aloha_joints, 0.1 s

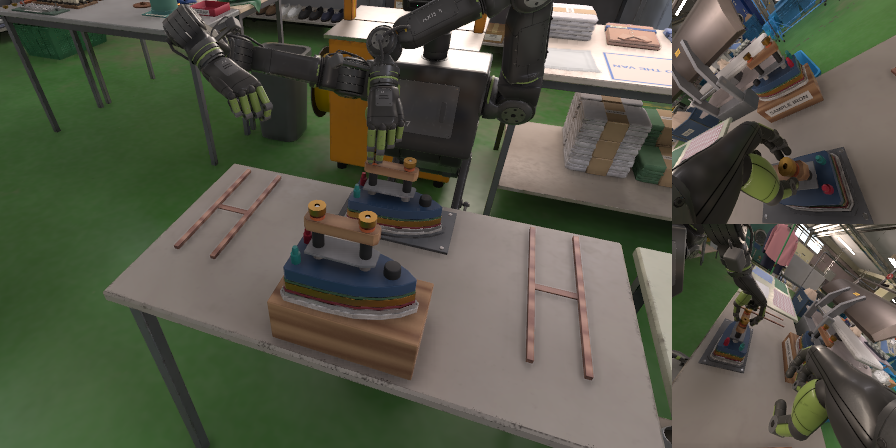R joints 120 65 -91 81 138 -89 -42, 437 -302 253, -3 20 -98, 33 93 18, 20, tips 16 22 106, 17 71 107, 6 44 74, -10 41 66, -22 39 59. L joints 157 -4 -116 106 118 -69 110, 358 -60 183, 0 0 -100, -95 -32 0, 32, tips 15 -23 125, 24 -70 125, 7 -70 125, -10 -41 66, -22 -39 60. Torso joints 235. Base. Camera 1165 142 667, -72 -26 -64, -34 94 0
[2.741, -0.077, -2.016, 1.845, 2.065, -1.204, 1.912, 0.34, 0.015, -0.023, 0.125, 0.024, -0.070, 0.125, 0.007, -0.070, 0.125, -0.010, -0.041, 0.066, -0.022, -0.039, 0.060, 2.089, 1.141, -1.590, 1.415, 2.406, -1.545, -0.737, 0.21, 0.016, 0.022, 0.106, 0.017, 0.071, 0.107, 0.006, 0.044, 0.074, -0.010, 0.041, 0.066, -0.022, 0.039, 0.059, 0.235, 0.000, 0.000, 0.000]

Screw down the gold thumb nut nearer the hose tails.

[2.596, -0.167, -1.938, 1.648, 2.121, -1.568, 2.255, 0.34, 0.016, -0.022, 0.124, 0.024, -0.070, 0.125, 0.007, -0.070, 0.125, -0.010, -0.041, 0.066, -0.021, -0.039, 0.060, 2.089, 1.141, -1.589, 1.414, 2.406, -1.545, -0.737, 0.21, 0.016, 0.022, 0.106, 0.016, 0.071, 0.107, 0.006, 0.044, 0.073, -0.010, 0.041, 0.066, -0.021, 0.039, 0.059, 0.235, 0.000, 0.000, 0.000]
